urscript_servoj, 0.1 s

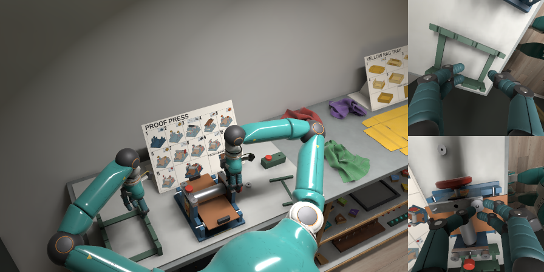R joints 135 78 -74 122 -60 97 89, 388 -168 166, 1 0 -100, -98 22 -1, 6, tips 0 -9 142, 12 20 147, -12 8 144. L joints 129 74 -70 107 -65 103 -102, 454 185 181, -1 -1 -100, -98 -20 1, 42, tips 0 30 146, 12 -29 146, -12 -29 146. Torso joints 376. Base. Camera -371 443 1177, 65 -42 -63, -54 -84 0
servoj([2.3489, 1.3618, -1.2855, 2.1342, -1.0557, 1.6853, 1.5584]) # right
rq_move(243) # right
set_thumb([0.000, -0.009, 0.142]) # right
set_index([0.012, 0.020, 0.147]) # right
set_middle([-0.012, 0.008, 0.144]) # right
servoj([2.2501, 1.2876, -1.2137, 1.8612, -1.1327, 1.8026, -1.7852]) # left
rq_move(170) # left
set_thumb([0.000, 0.030, 0.146]) # left
set_index([0.012, -0.029, 0.146]) # left
set_middle([-0.012, -0.029, 0.146]) # left
set_torso([0.376])
set_base([0.000, 0.000, 0.0000])

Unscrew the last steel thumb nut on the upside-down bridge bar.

servoj([2.3598, 1.3741, -1.3021, 2.1386, -1.0491, 1.6825, 1.7440]) # right
rq_move(246) # right
set_index([0.012, 0.019, 0.146]) # right
set_middle([-0.012, 0.010, 0.144]) # right
servoj([2.2517, 1.2861, -1.2134, 1.8612, -1.1321, 1.8036, -1.7831]) # left
set_base([0.000, 0.000, 0.0001])
